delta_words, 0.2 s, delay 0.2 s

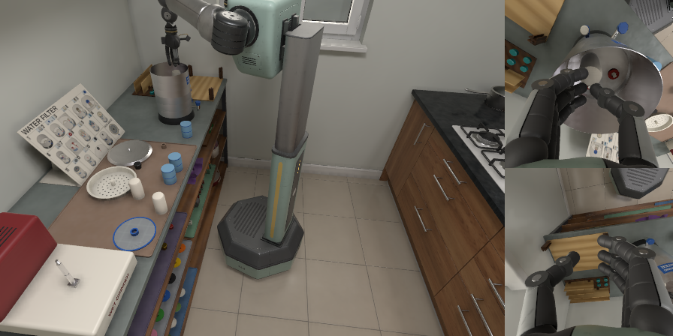R -110 501 1713, 0 100 1, -17 1 -98, 25, tips 0 -23 145, 23 21 147, 0 21 146, -23 20 146. L -391 587 1504, -4 100 -1, 45 0 -89, 3, tips 0 10 143, 23 -10 146, 0 -10 146, -23 -10 146. Base. Camera 1723, 2 66 75, 100 -3 0

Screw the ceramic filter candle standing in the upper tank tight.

R right 0 close 1t500500500i500500500m500500500r500500500 L down 12 near 1 tipaway 1 ccw 31 tipright 1 open 5t500503502i500498501m500498501r500498501 B500500500
